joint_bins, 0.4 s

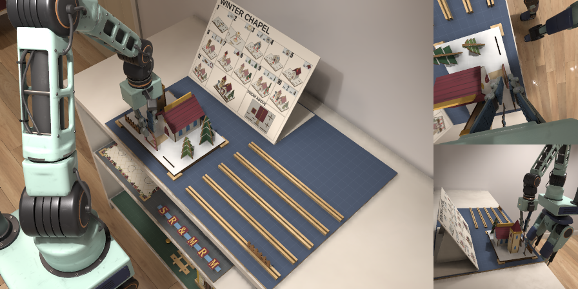R joints -48 31 -16 115 14 37 113, 389 253 926, 0 0 -100, -100 0 0, 15. Torso joints 399. Base. Camera -45 -543 1914, 42 48 -77, 75 -66 0

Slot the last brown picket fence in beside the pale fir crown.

127 113 123 129 122 142 129 41 128 128 128 128
